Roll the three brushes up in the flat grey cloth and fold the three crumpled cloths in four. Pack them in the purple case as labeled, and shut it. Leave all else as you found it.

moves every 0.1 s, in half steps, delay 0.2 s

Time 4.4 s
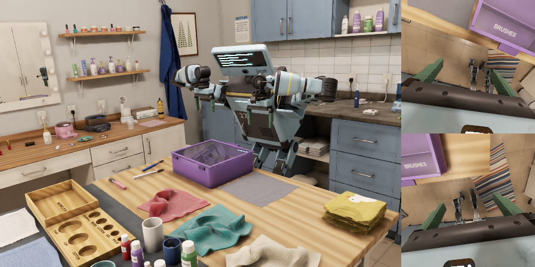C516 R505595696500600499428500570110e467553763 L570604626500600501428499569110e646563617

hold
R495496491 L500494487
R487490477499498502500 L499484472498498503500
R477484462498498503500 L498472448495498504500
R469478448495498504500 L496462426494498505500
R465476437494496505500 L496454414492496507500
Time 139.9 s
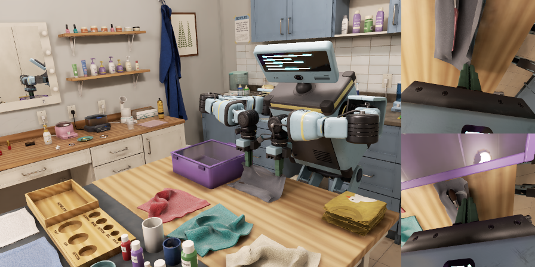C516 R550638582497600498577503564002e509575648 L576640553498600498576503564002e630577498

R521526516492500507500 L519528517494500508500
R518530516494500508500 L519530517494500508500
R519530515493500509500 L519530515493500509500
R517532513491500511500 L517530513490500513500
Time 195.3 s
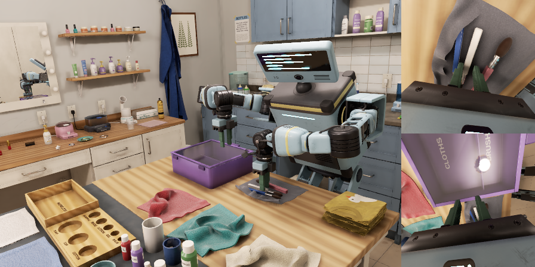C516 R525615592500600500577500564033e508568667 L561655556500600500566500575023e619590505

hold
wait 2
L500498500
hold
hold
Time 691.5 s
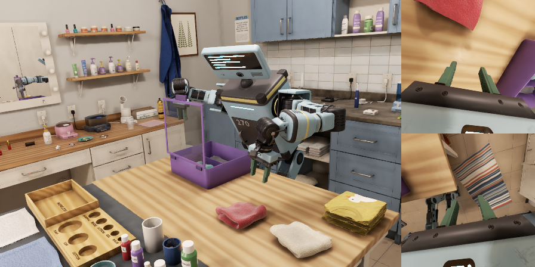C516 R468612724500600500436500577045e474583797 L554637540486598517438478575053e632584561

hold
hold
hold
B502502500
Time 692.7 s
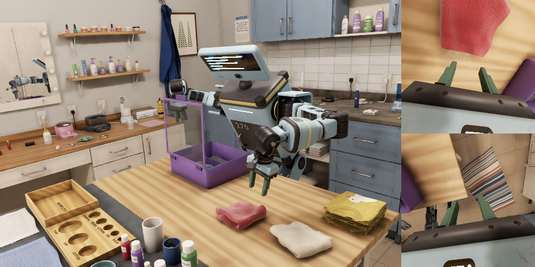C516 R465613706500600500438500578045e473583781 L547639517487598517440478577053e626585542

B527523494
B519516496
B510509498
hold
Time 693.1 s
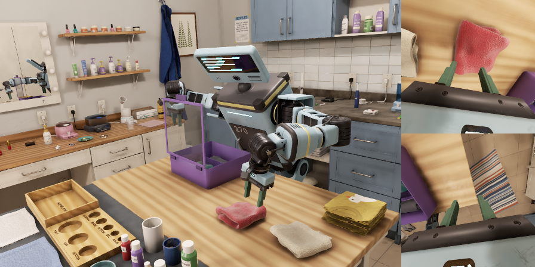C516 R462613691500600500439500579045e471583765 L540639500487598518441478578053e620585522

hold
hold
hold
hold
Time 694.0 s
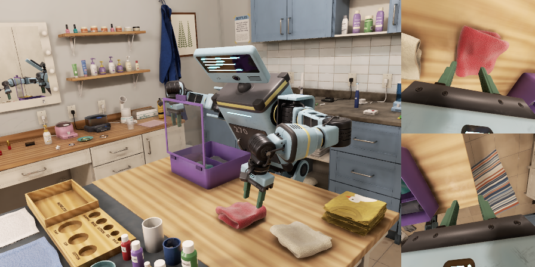C516 R462612690500600500439500580045e471583762 L540639499487598518441478578053e619585519

L498542493497498498500
L498548493497498498500
L496546492497496498500
L498538493
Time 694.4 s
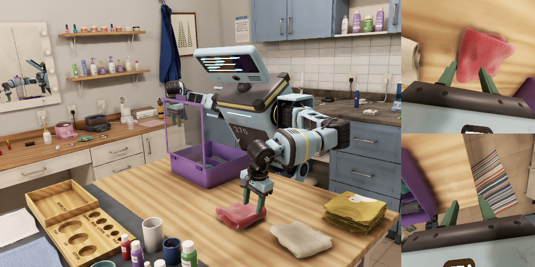C516 R462612690500600500439500580045e471583762 L540646498488598516440480578053e617587519

L498526496497498500500
L500512497
L500504500498500499500
hold
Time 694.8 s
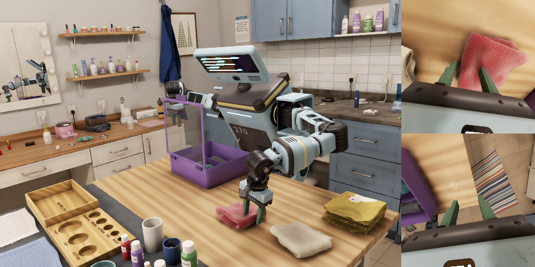C516 R462612690500600500439500580045e471583762 L539654496489598513438483577053e616590519

hold
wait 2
L500502500
L500506500
L500508500
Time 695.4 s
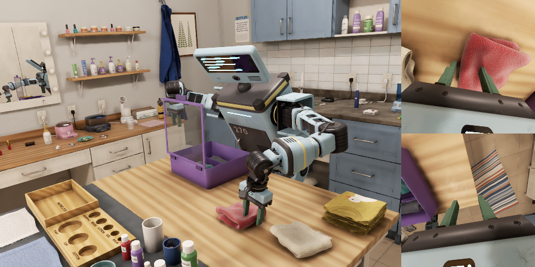C516 R462612690500600500439500580045e471583762 L539654496490599513438483577053e616590519

L499506502
L499506502
hold
L500504500
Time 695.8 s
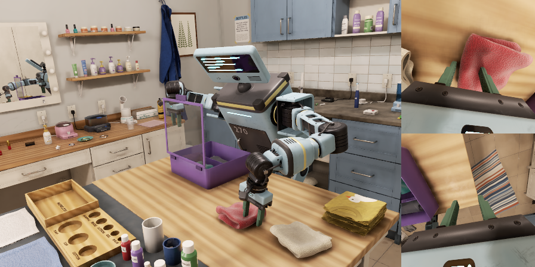C516 R462612690500600500439500580045e471583762 L539655496489599513438483577052e616590519

L500504500
hold
L499504502500500500493
L498504503
L498504503500500500493
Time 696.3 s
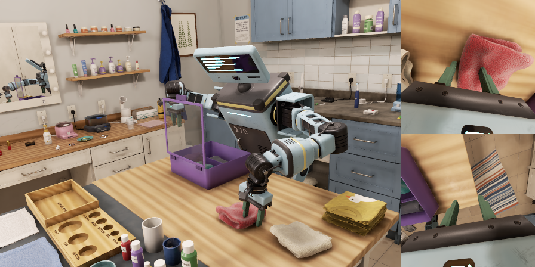C516 R462612690500600500439500580045e471583762 L539656497489599513438483577052e616590519

L496504505
L496504505498500499491
L495504506
L496504505500500497494
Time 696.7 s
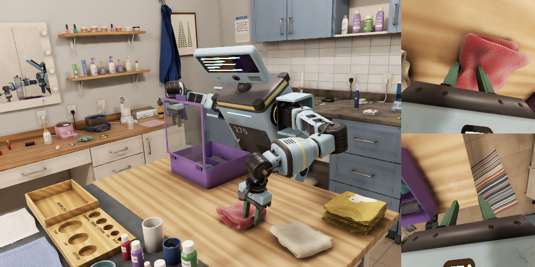C516 R462612690500600500439500580045e471583762 L538656498489598514438482577034e616590519

L496504505501500498500
L496506505500500500492
L495504506
L495504506500500500490
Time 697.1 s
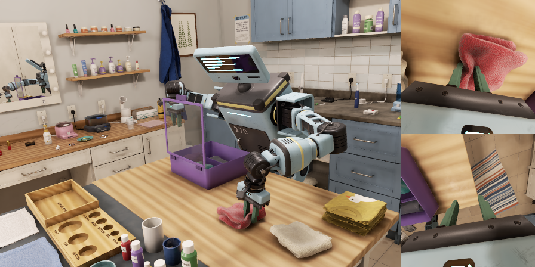C516 R462612690500600500439500580045e471583762 L537656498489599513438483577021e615590518

L494504508500500500490
L495506506500500500493
L496506505
L498506503501500498495
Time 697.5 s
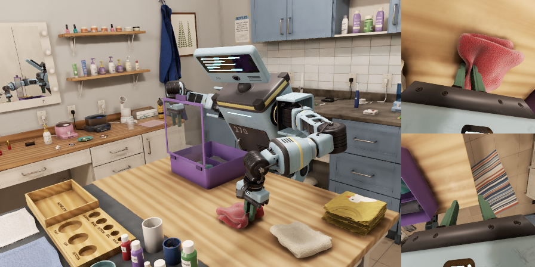C516 R462612690500600500439500580045e471583762 L537655500489599513438483577011e615590518

L496506502501500498495
L496506502500500500495
L499506502
hold
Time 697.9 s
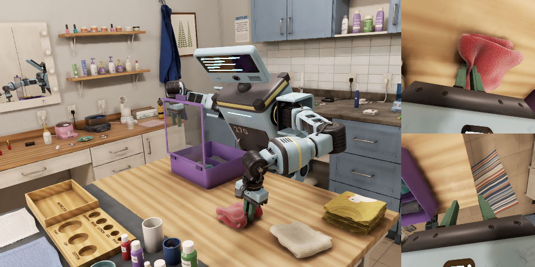C516 R462612690500600500439500580045e471583762 L536655500490599513438483577010e614590518

hold
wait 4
L498488503
L494474508500500497500
L490456513497500498500
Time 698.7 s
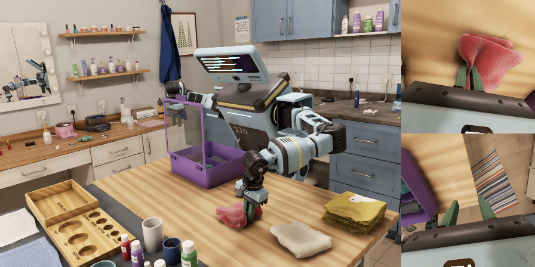C516 R462612690500600500439500580045e471583762 L536655500489599513438483577010e614590518

L488438519497502498500
L491430518495502496500
L492430517496500495500
L493432515496500495500
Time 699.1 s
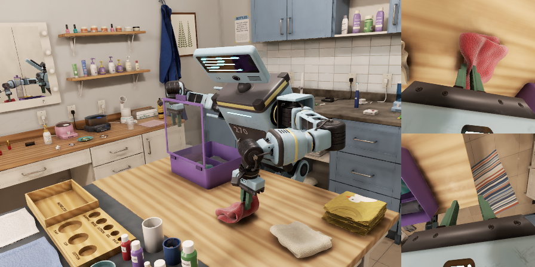C516 R462612690500600500439500580045e471583762 L534642504492599510438487578010e613586518

L494432518494502495500e490470500
L496438525494502495500e492470501
L500444530494500495500
L503456538495500496500
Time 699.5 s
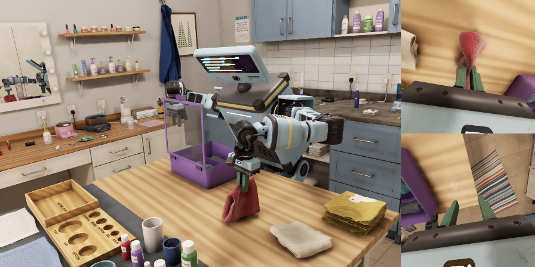C516 R462612690500600500439500580045e471583762 L533628508495600506438492578010e611581518

L507466546495500496500
L513478555496500495500
L517484563496500495500
L517488566495502496500
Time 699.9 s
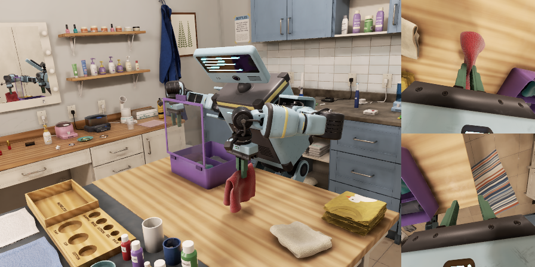C516 R462612690500600500439500580045e471583762 L534620516497600503438496578010e611578518

L517490569497502498500
L517492569498500496500e503484502
L516492568496500495500e497486500
L513490568495500496500e487490500
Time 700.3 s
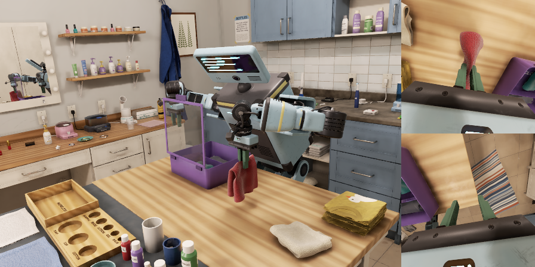C516 R462613690500600500439500580045e471583762 L537618530500600500439499579010e613577519

L511492567495500496500e482486501
L504496566
L494498566498502496500
L485498565496502495500
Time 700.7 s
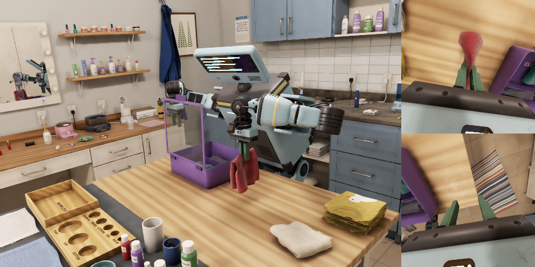C516 R462613690500600500439500580045e471583762 L540616545502600497439504579010e611574519

L478500561495500496500
L472504562497500498500
L468504561497500498500
L465504561495500496500e421478517
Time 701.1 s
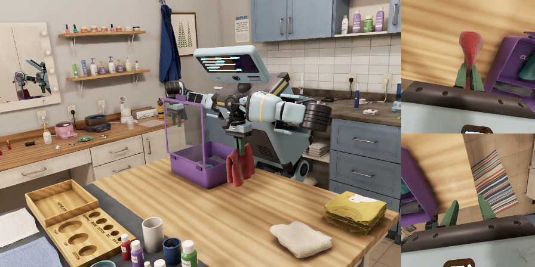C516 R462612690500600500439500580045e471583762 L536616559505600495439507579010e600571520

L465504559e423476524
L472504549497500498500
L480504535
L489502517
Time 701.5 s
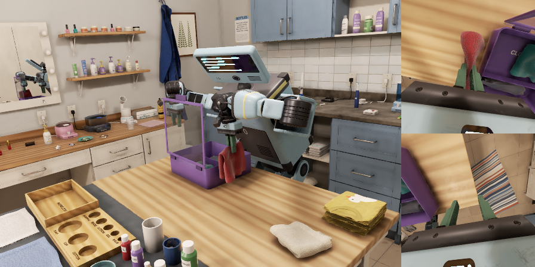C516 R462613690500600500439500580045e471583762 L529617573507599492439511579010e581566524

hold
hold
hold
L500500500498500499500
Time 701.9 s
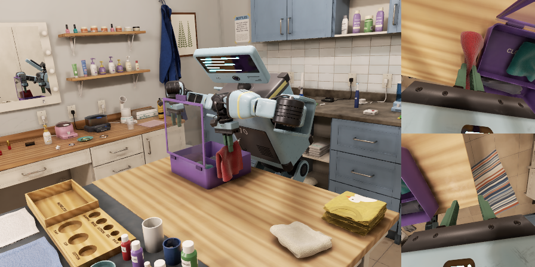C516 R462612690500600500439500580045e471583762 L527617575507599492439511579010e578566525

hold
hold
hold
hold
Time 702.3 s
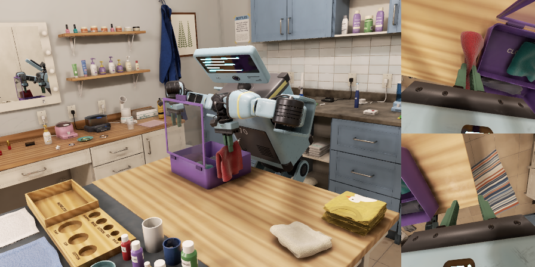C516 R462612690500600500439500580045e471583762 L527617575507599491439511579010e578566525

hold
hold
hold
hold
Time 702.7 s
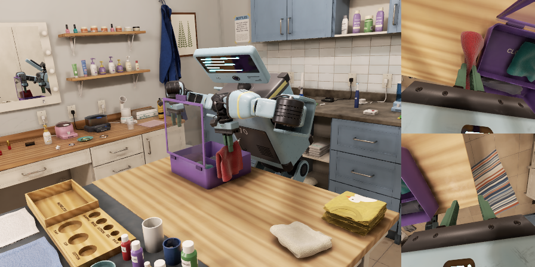C516 R462612690500600500439500580045e471583762 L527617575507599491439511579010e578566525

hold
hold
hold
hold
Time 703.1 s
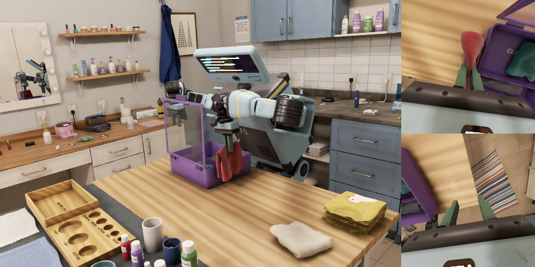C516 R462612690500600500439500580045e471583762 L527617575507599491439511579010e578566525

hold
hold
hold
hold
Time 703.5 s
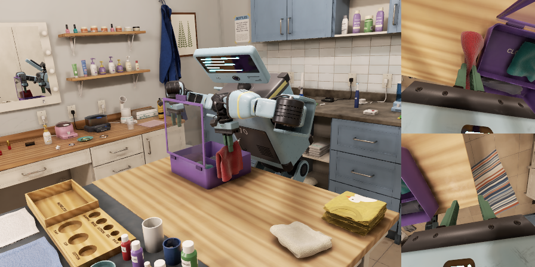C516 R462612690500600500439500580045e471583762 L527617575507599491439511579010e578566525

hold
hold
hold
hold
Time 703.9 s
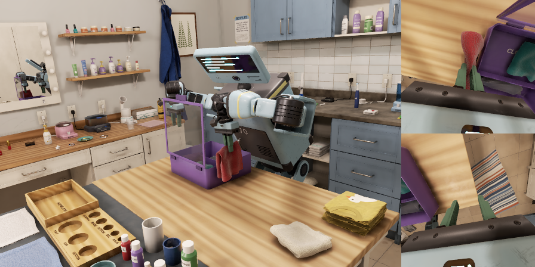C516 R462612690500600500439500580045e471583762 L527617575507599491439511579010e578566525

hold
L496502505496500499500
L493504509493500499500
L488506516488500499500
L485508519487500497500
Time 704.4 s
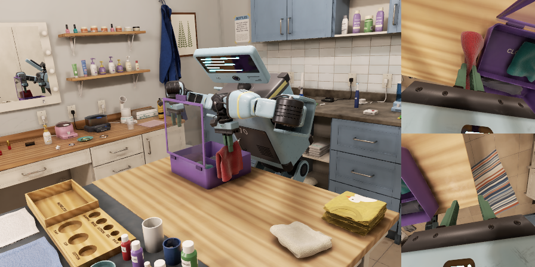C516 R462612690500600500439500580045e471583762 L527617576507599490439512579010e577565526

L484510521487502497500
L486512522487502497500
L486512522488502499500
L484512521488500499500
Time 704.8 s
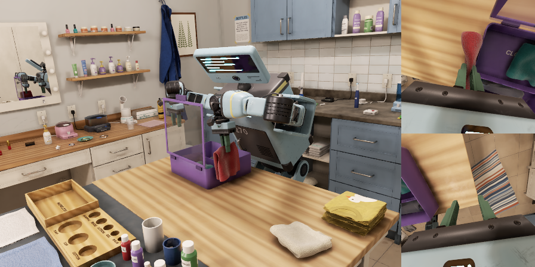C516 R462613690500600500439500580045e471583762 L524619580509598482440519578010e569564530

L484514521490500500500
L484516521491502498500
L484516521491502498500
L485518519491500498500
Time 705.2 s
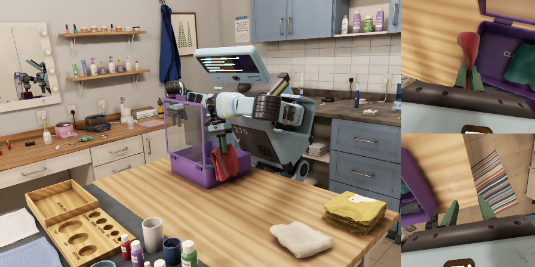C516 R462612690500600500439500580045e471583762 L521622584509596474441526576010e560563535

L487520517494500498500
L488522516495500496500
L488522516495500496500
L488524516495500496500
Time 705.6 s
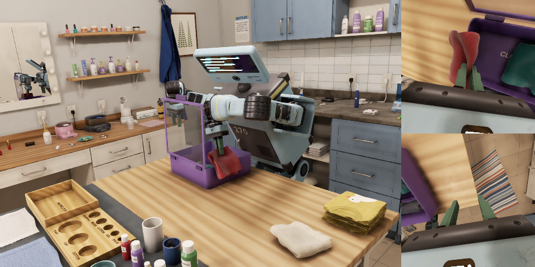C516 R462612690500600500439500580045e471583762 L517626589511594468442532575010e551564542

L489526514495500496500
L491528511
L491528511497500498500e481506518
L491526508e481510518
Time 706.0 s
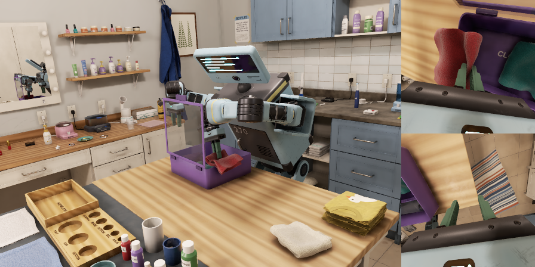C516 R462612690500600500439500580045e471583762 L515631592513593465442536573010e546566545

L492520507497500498500e485510513
L496516505
L499510502
L500502500498500499500
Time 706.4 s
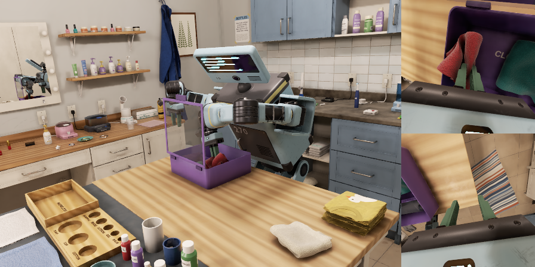C516 R462612690500600500439500580045e471583762 L513637594514592463443538573010e543568548

hold
hold
hold
L500500500
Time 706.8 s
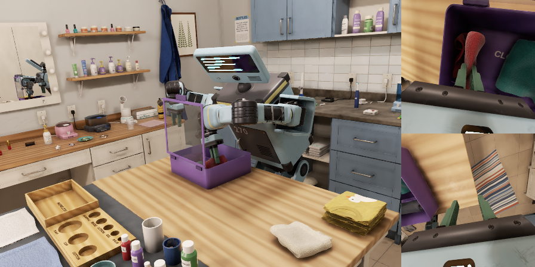C516 R462613690500600500439500580045e471583762 L513638594515592463443539573010e542569549

L498502503
L494504508
L490508513498500499500
L485512516497502498500
L483514519
L481514521497500498500
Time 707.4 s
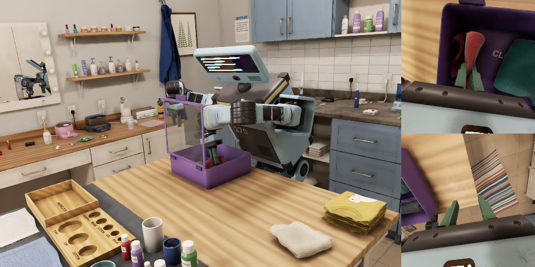C516 R462612690500600500439500580045e471583762 L512639596515591462444539573010e539570552

L483516519
L484518518497500498500
L485520519497500498500
L485520519497500498500
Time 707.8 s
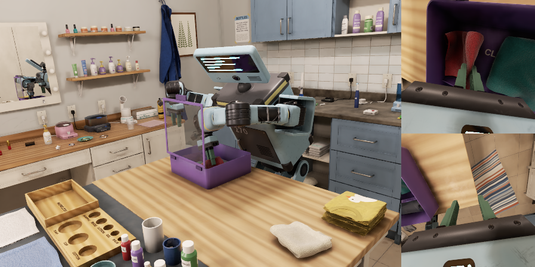C516 R462612690500600500439500580045e471583762 L508642600516591461444541572010e536572556

L485520516497500498500
L486522515495500496500
L489520514
L491516511497502498500
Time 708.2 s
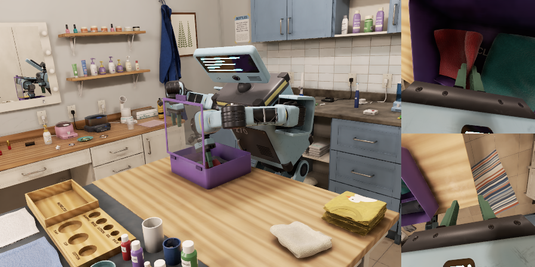C516 R462612690500600500439500580045e471583762 L505646604518589459445544571010e532576561

L495510506
L498504503
hold
hold
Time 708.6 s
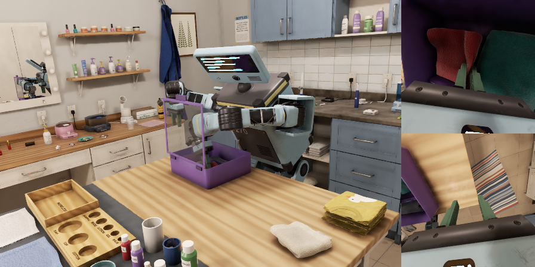C516 R462612690500600500439500580045e471583762 L503650606519588457446547570010e530578566

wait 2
L498500503500498500500
L496500505
L495500506
L495500506
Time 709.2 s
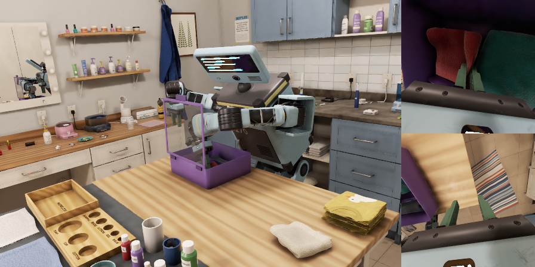C516 R462612690500600500439500580045e471583762 L503650606520588457446546570010e529578566

L496500505
hold
hold
hold
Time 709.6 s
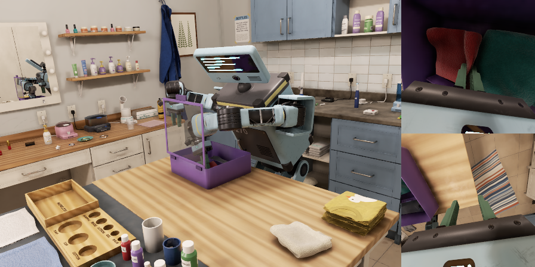C516 R462612690500600500439500580045e471583762 L502650607520588457446546570010e529579567

L499498502500500500522
hold
L499498502
hold
hold
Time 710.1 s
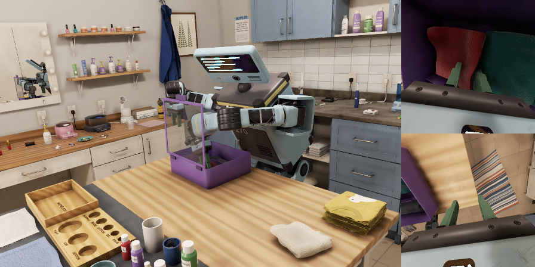C516 R462612690500600500439500580045e471583762 L502650608520588457446546570032e529578567

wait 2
L498494506502500501500
L494486511
L492478514503500502500
L491472518505500504500e498482509
L493468515506500505500e503474500
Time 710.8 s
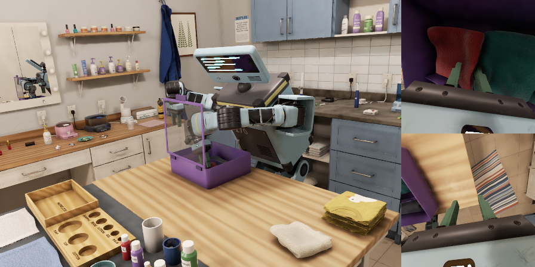C516 R462612690500600500439500580045e471583762 L501648609519589458445545570032e528578568

L497466510508500506504e507478491
L502464504509500507500
L507464501510500510506
L510466497513500510500
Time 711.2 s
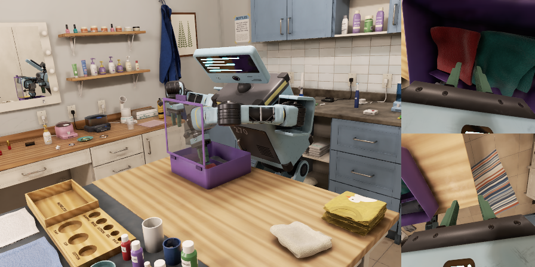C516 R462612690500600500439500580045e471583762 L500641612516591462444540572032e529574568

L511464496513500510500
L511466493511500509500
L513470490511500509504
L515474487512500507500
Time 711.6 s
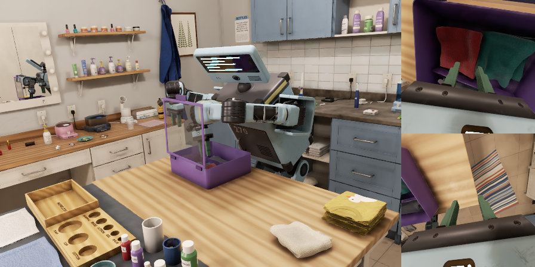C516 R462613690500600500439500580045e471583762 L502634612509595470441530575038e533570561

L518476483514500505500
L520478480515500504500
L522482479515498504505
L522482479514498505500
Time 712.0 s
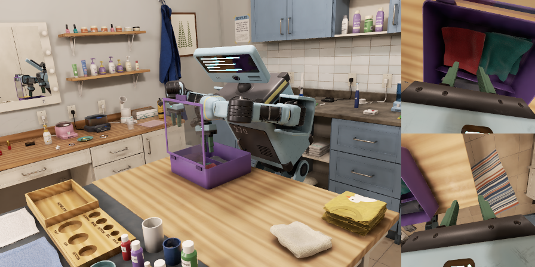C516 R462613690500600500439500580045e471583762 L505628609504598479440519578042e539568553

L520482477514500505500
L516484482510500503500
L513490487508500503500
L508496493
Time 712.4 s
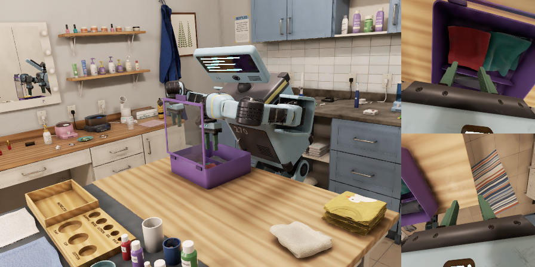C516 R462612690500600500439500580045e471583762 L509623604500599490439508579047e548568543

hold
L500500500
hold
hold
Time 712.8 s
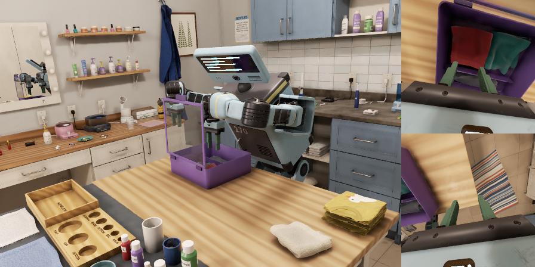C516 R462612690500600500439500580045e471583762 L511622602498600493439504579047e551569540

L512500484501500498500e517496488
L528500464503500500503e543496467
L545498441504502501500
L558498428504504501500
L563500422506504499500
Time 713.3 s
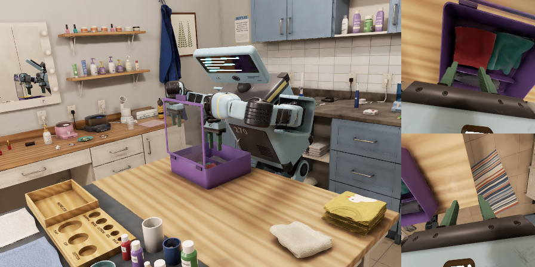C516 R462613690500600500439500580045e471583762 L514622599499600494439504579050e555568536

L564500421506502499500
L564500421506502499500
L563500422506502499500
L561498421506504499500
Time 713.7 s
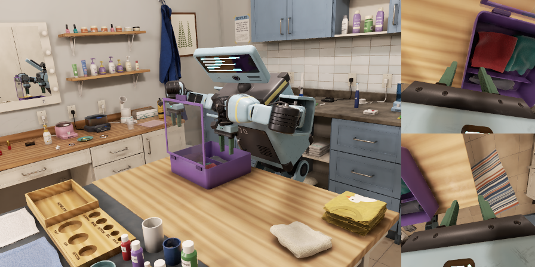C516 R462613690500600500439500580045e471583762 L526622582498600498441500581050e577572524

L558500418504504501500e623514489
L555502416504504501500
L549502414
L543506412503504500500
